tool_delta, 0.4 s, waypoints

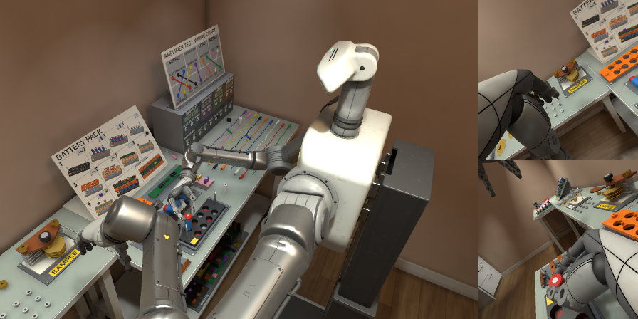R -131 927 845, 48 40 -78, -86 3 -51, 8, tips 16 35 134, 17 69 136, 7 49 68, -11 46 61. L -274 721 522, 0 100 0, 89 0 -46, 104, tips 9 10 133, 25 -112 135, 7 -113 135, -11 -113 131. Base. Camera 1013, 3 62 79, 100 -5 0

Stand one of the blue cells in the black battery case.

R499502503502497504492t504537483i506462481m500500500r500499501 L500500500 B500500500
